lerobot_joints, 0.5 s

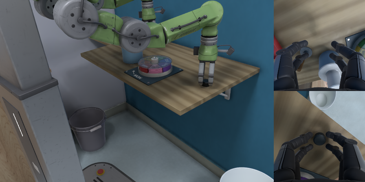R joints 19 -25 76 47 138 122 -87, 449 -326 24, -1 0 -100, -90 -44 0, 31, tips 18 -23 147, 18 24 146, -18 25 146, -18 -25 146. L joints -10 17 60 23 137 124 -157, 600 103 100, 0 0 -100, -57 -82 0, 57, tips 19 37 146, 18 -37 147, -18 -37 147, -18 36 147. Torso joints 735. Base. Camera -315 -739 463, 59 64 -49, 70 -71 -9
{"right_j1.pos": 19.4, "right_j2.pos": -24.7, "right_j3.pos": 75.8, "right_j4.pos": 46.9, "right_j5.pos": 138.3, "right_j6.pos": 121.7, "right_j7.pos": -87.3, "right_grip.pos": 25, "right_thumb_x.pos": 18.3, "right_thumb_y.pos": -23.4, "right_thumb_z.pos": 146.7, "right_index_x.pos": 18.4, "right_index_y.pos": 24.0, "right_index_z.pos": 146.5, "right_middle_x.pos": -18.4, "right_middle_y.pos": 24.7, "right_middle_z.pos": 146.3, "right_ring_x.pos": -18.4, "right_ring_y.pos": -25.3, "right_ring_z.pos": 146.3, "left_j1.pos": -10.2, "left_j2.pos": 16.6, "left_j3.pos": 60.4, "left_j4.pos": 22.7, "left_j5.pos": 136.9, "left_j6.pos": 124.0, "left_j7.pos": -157.4, "left_grip.pos": 45, "left_thumb_x.pos": 18.5, "left_thumb_y.pos": 36.6, "left_thumb_z.pos": 146.1, "left_index_x.pos": 18.4, "left_index_y.pos": -36.5, "left_index_z.pos": 146.7, "left_middle_x.pos": -18.4, "left_middle_y.pos": -36.7, "left_middle_z.pos": 146.8, "left_ring_x.pos": -18.4, "left_ring_y.pos": 36.2, "left_ring_z.pos": 146.8, "t1.pos": 734.5, "forward.pos": 0.0, "left.pos": 0.0, "turn_left.pos": 0.0}

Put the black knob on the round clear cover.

{"right_j1.pos": 19.3, "right_j2.pos": -24.5, "right_j3.pos": 74.4, "right_j4.pos": 47.2, "right_j5.pos": 139.2, "right_j6.pos": 120.1, "right_j7.pos": -86.4, "right_grip.pos": 16, "right_thumb_x.pos": 18.3, "right_thumb_y.pos": -17.3, "right_thumb_z.pos": 145.5, "right_index_x.pos": 18.4, "right_index_y.pos": 16.4, "right_index_z.pos": 145.4, "right_middle_x.pos": -18.4, "right_middle_y.pos": 17.8, "right_middle_z.pos": 145.2, "right_ring_x.pos": -18.4, "right_ring_y.pos": -18.3, "right_ring_z.pos": 145.2, "left_j1.pos": -10.2, "left_j2.pos": 16.6, "left_j3.pos": 60.3, "left_j4.pos": 22.7, "left_j5.pos": 136.9, "left_j6.pos": 124.0, "left_j7.pos": -157.4, "left_grip.pos": 45, "left_thumb_x.pos": 18.5, "left_thumb_y.pos": 36.0, "left_thumb_z.pos": 146.1, "left_index_x.pos": 18.4, "left_index_y.pos": -36.6, "left_index_z.pos": 146.6, "left_middle_x.pos": -18.4, "left_middle_y.pos": -36.6, "left_middle_z.pos": 146.9, "left_ring_x.pos": -18.4, "left_ring_y.pos": 36.1, "left_ring_z.pos": 146.9, "t1.pos": 734.5, "forward.pos": 0.1, "left.pos": 0.0, "turn_left.pos": 0.0}
